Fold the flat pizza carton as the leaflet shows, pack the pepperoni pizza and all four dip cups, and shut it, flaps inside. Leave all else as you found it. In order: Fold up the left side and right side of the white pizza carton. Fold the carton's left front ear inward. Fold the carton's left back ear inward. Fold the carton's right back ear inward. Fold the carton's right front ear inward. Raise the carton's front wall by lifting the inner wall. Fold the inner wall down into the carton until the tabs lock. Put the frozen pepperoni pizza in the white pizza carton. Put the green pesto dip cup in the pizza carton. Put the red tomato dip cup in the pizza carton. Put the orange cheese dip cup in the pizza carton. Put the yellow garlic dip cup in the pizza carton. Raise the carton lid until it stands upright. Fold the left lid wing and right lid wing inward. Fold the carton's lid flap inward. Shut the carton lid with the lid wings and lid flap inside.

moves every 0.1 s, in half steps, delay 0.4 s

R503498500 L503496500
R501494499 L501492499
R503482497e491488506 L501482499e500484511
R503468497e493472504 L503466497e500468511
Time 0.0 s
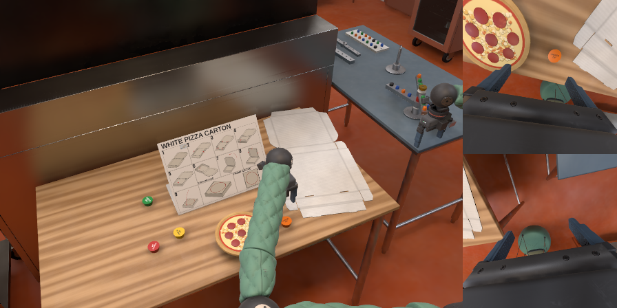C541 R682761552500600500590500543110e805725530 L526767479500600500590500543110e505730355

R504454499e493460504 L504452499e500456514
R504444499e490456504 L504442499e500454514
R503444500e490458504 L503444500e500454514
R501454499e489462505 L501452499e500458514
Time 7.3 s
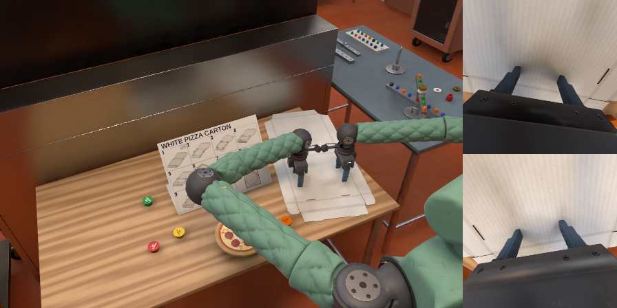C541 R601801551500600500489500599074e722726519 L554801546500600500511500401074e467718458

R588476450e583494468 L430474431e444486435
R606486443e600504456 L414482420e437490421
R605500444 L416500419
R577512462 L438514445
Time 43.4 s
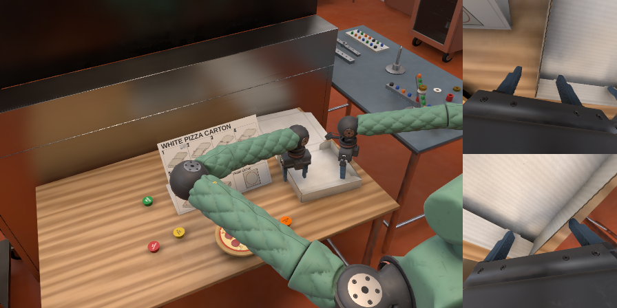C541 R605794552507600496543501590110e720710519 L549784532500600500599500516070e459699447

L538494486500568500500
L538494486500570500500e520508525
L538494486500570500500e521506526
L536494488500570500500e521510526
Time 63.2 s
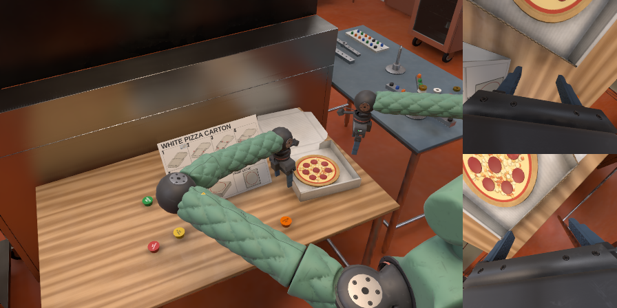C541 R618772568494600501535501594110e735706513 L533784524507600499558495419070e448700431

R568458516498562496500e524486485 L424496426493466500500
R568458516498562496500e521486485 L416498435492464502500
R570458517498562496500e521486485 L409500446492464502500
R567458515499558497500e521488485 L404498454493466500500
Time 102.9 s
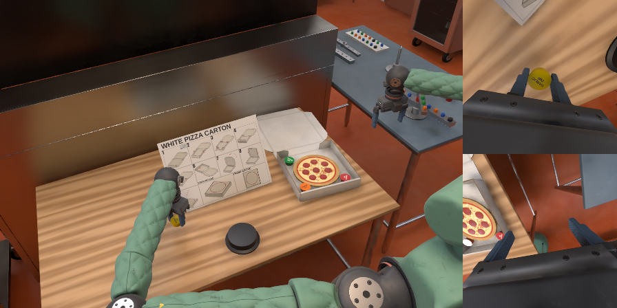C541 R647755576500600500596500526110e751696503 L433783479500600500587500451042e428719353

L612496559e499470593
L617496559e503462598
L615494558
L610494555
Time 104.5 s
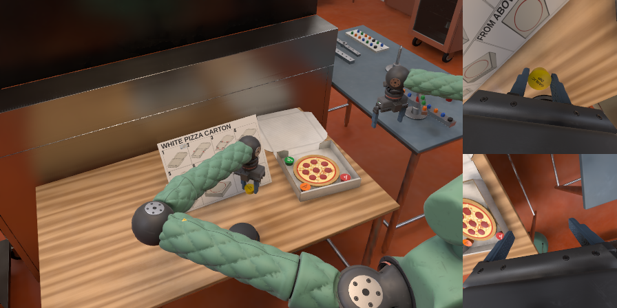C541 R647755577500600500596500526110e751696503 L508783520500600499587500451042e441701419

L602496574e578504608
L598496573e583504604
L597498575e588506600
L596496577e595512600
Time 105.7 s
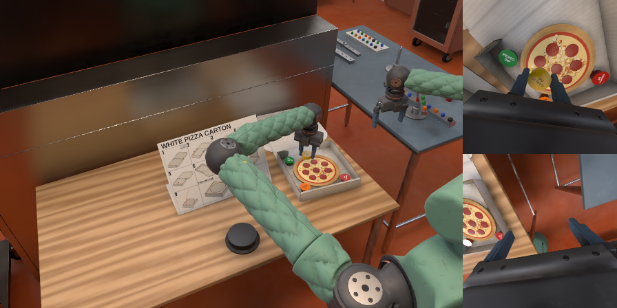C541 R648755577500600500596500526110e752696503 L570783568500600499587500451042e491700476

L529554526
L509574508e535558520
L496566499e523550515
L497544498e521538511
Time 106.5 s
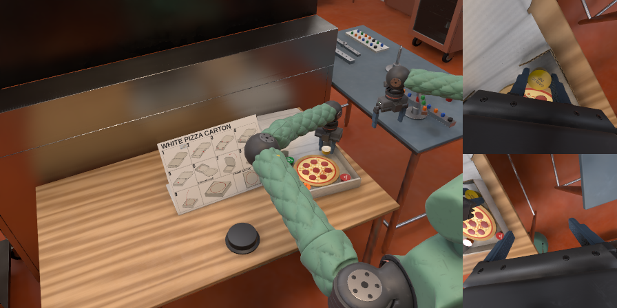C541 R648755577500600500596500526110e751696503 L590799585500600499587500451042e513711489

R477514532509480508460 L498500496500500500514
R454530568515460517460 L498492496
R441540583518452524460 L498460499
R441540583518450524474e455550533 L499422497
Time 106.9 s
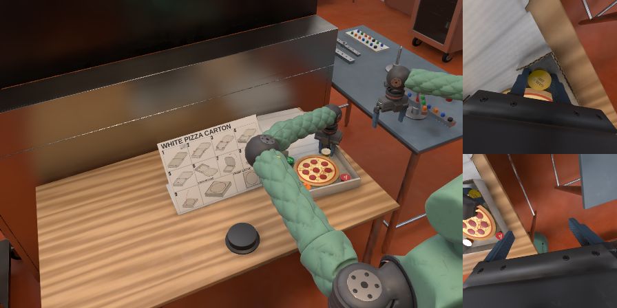C541 R648755577500600500596500526110e752696503 L591800585500600500587500451042e513712489

R443538580520450525500 L500410481500506500500
R440536581520448525500 L500422460500512500500e488470492
R443534580520450525500 L499458432500524500500e470478483
R439538582520450525500 L500478409501534498500e457488479
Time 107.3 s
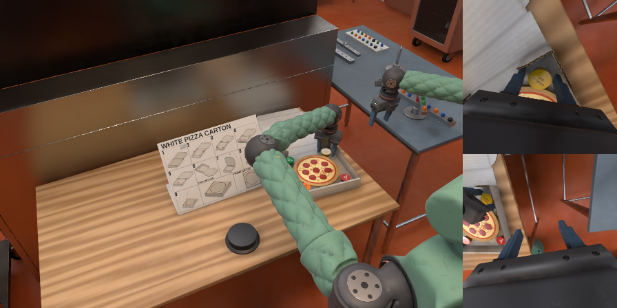C541 R640760588489599506588507547070e747702507 L590798585500600499587500451056e513711489

R440538581521450526500 L501498393500540500500e450500474
R440538581521450526500 L502500387500542500500e453504477
R444536578520452525500 L504502388498542499500e458504477
R444536578520450525500 L502500387498542499500e459502475
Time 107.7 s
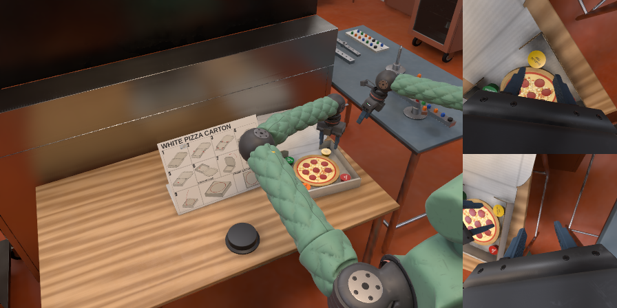C541 R627770607466594511560512579056e736715514 L591783575499600500580500440056e504701483

R445534574521452523500 L501500388498540499500
R448532569519456522500 L502500394497538501500
R464520544512470515500 L503504400497538501500e472510484
R483510515 L504512402500538500500e474512485
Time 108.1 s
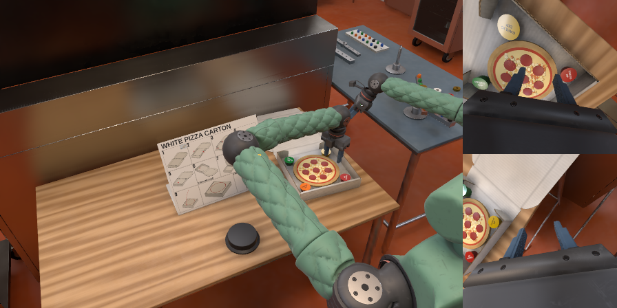C541 R617777622450586508531510595056e725726518 L591784556500600501563501422056e495699478

R498496499503498502500 L504528428500526500500e483524494
L502546461498512499500e497538505
L500564488e506546513
L498568499e509548515
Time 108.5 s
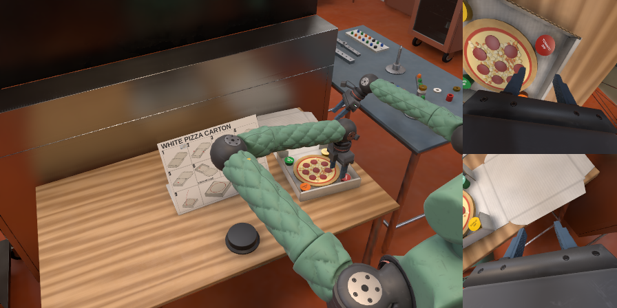C541 R607784636436577499500501600056e703737523 L592785534500600500538500408056e486698472

L498548499
hold
hold
L501496496502500501500
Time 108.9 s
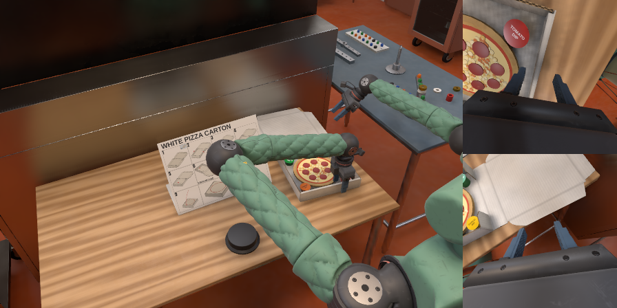C541 R607784636436576500499500600056e702737523 L592794525500600500527500404056e484702471

L499498497
hold
R499498497
hold
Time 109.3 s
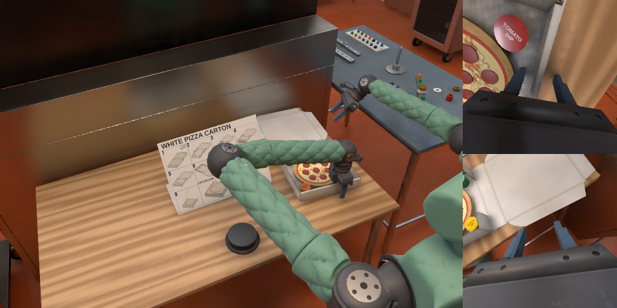C541 R607784636436577500499500600056e702737523 L592800525500600500527500404056e484705472

hold
L497498498
hold
L497498498
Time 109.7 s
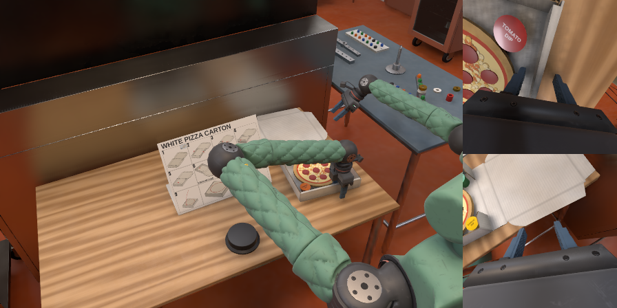C541 R607784636436577500499500600056e702737523 L592800525500600500527500404056e484705472

hold
hold
R499496497500500500460 L497498501500500500460
R499496497500500500460 L495498504500500500460
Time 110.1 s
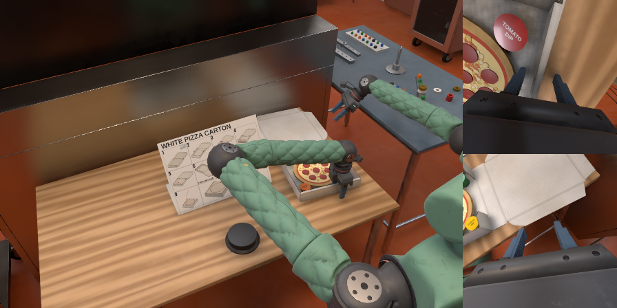C541 R607784636436577500499500600056e702737523 L592800525500600500527500404056e484705472

R498496496500500500460 L492500505500500500460
R499496494500500500460 L492500505500500500460
R499494494500500500467 L493498503500502500472
hold
R499496497 L499496497506500502500
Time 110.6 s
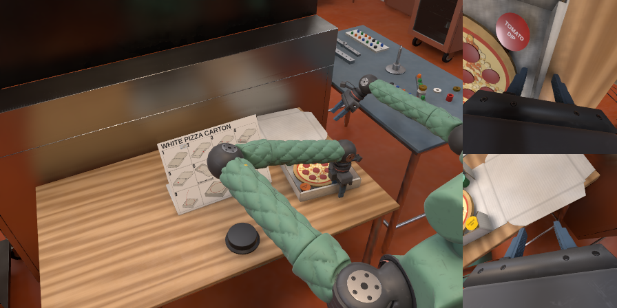C541 R607784636436576500499500600044e702737523 L591800526500600500527500404039e484705472

R498500496 L502496497512500503500
R492512495 L501496496517500504500
R485528490 L499496497517500504500
R479538489 L499496497518500505500
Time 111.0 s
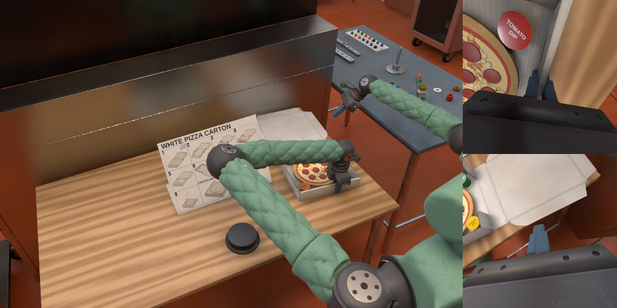C541 R607784636435576499499500600000e702737523 L590801526499600501526501404008e484705472

R479540489 L501496498520500506500e505492503
R479538489 L499496497521500504500
R479536489e454518501 L499496497518500505500
R458524484e444514502 L500496500512500503500
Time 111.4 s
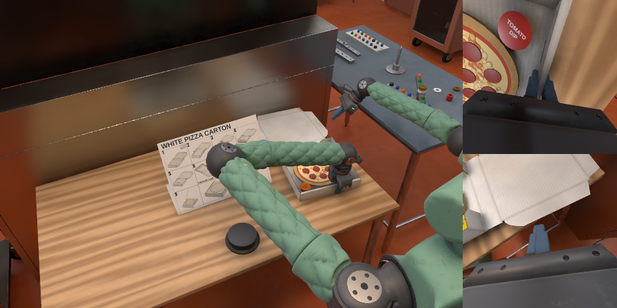C541 R604790635436576499499500600000e701740523 L590801526497599510526510404009e483704471

R443506482e438508503 L500496500
R455498485e441510502 L498496499498500499500
R483496494 L497498501492500497500
L497498501486500496500
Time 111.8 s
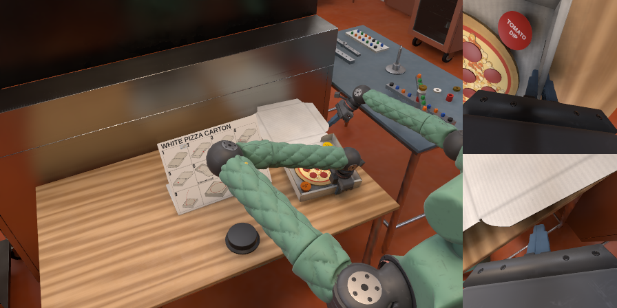C541 R601797633435576499499500600000e699743522 L591801526494598519526520406009e484702471

R499492497502498501500 L500498500486500496500
R499478502510490507500 L500498500484500495500
R499460504518482512500 L500498500484502495500e509514508
R501444498516480513500 L500498500482502495500
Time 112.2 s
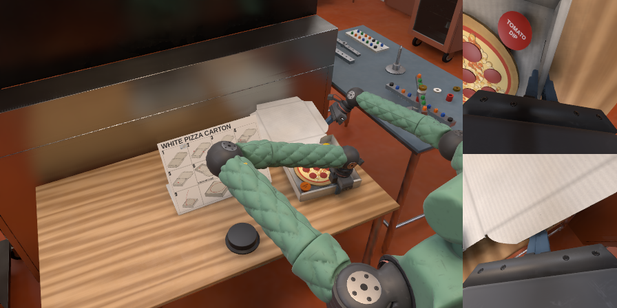C541 R593798632436577499499500600000e695744523 L590801526496599513526514405009e484702471

R502432489508480510500 L501498498483502496500
R505422477499484504500 L501498496488504497500
R510416463492486502500e484470506
R511416450488488500500e497468505 L499498494494504498500
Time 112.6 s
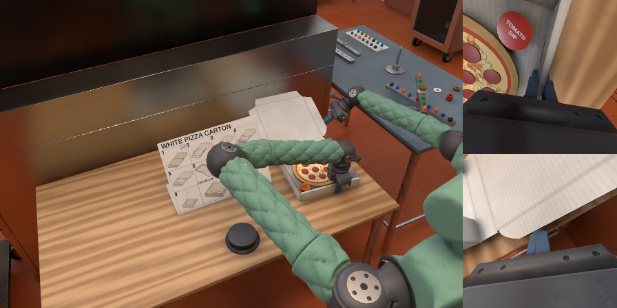C541 R593793633432573500491492599000e696744523 L590801527499600502528502404009e484704472

R512422441489488498500e509474501
R516434432491492499500e530484498 L501500496
R517440425494494498500
R521452420496496499500
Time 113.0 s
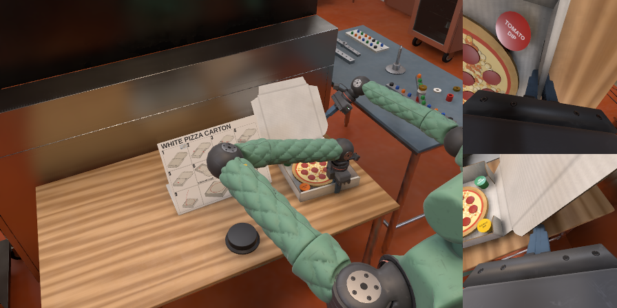C541 R595778628430571490480493598000e699740523 L590800527501600498528497404009e484705472

R520462418
R522472414497498501500e559504483
R523482413e561502480
R522494414e556506479
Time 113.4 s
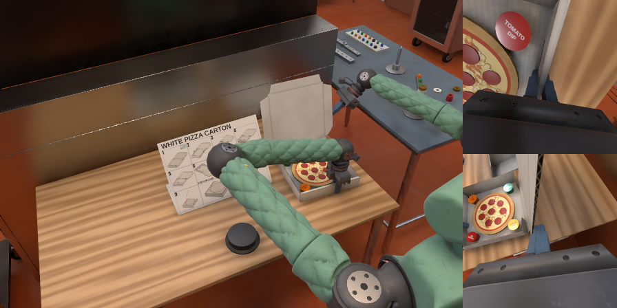C541 R598766614432571483475498597000e711734521 L590801526500600497528497404009e484705472

R522506414
R518514421 L499498497497502498500
R516520432 L498498499500502500500
R510512456 L498496499503502499500
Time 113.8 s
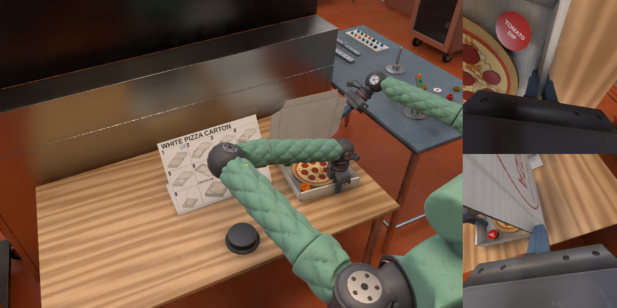C541 R604762594432571482474499597000e732733515 L590801526500600497527497404009e484705472

R502502487 L498496499504500501500
R489488528e458498520
R478478562e432490532
R475476579
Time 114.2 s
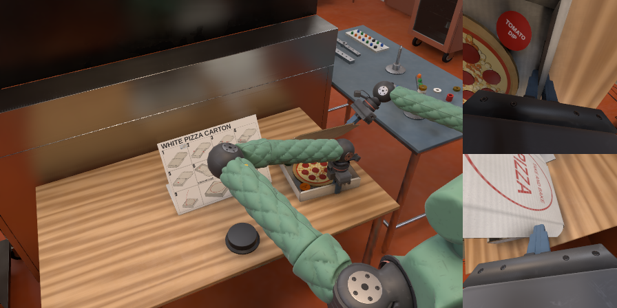C541 R607765582432571482474499597000e741736511 L590801526500600498526498404009e484705472

R476480580
R479490577
R479496577e403496532
R477504576
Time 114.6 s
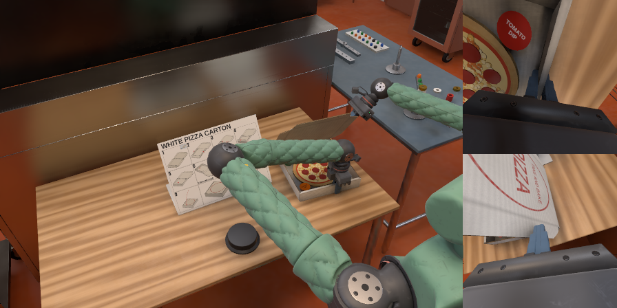C541 R604763590431570481474500596000e737735513 L590801526499600500526500404008e484705472

R477504571
R484502542
R495496516
hold
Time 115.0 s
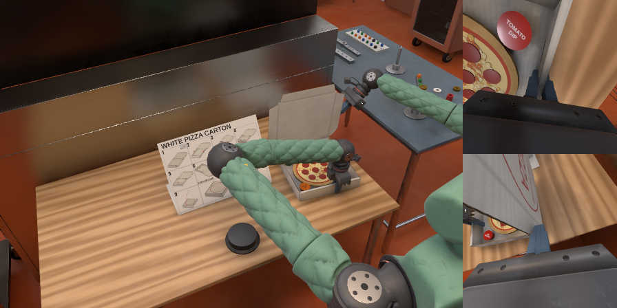C541 R600762609432570481473500596000e717733520 L590801526499600500527500404008e484704472

hold
hold
hold
R496496495
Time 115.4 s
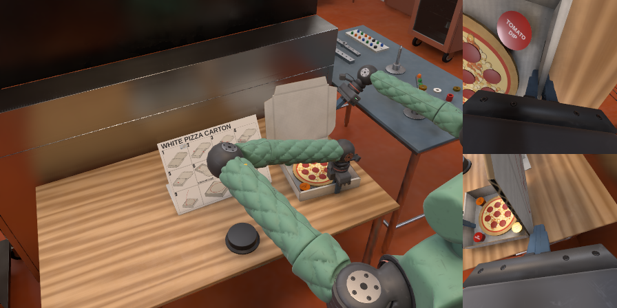C541 R598763615432570481474500596000e710733522 L590801526499600500526500404008e484704472

R494494494
R494492494
hold
hold
hold
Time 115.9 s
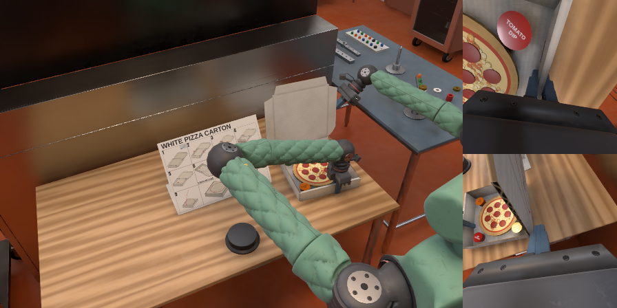C541 R598762615432571481474500596000e710732522 L590801526500600500526500404008e484704472

R497496508500500500540 L499494497500500500536
R494496517500500500540 L499494494
R490496522500500500540 L497492493500502500500
R493498522501500498540 L495484492
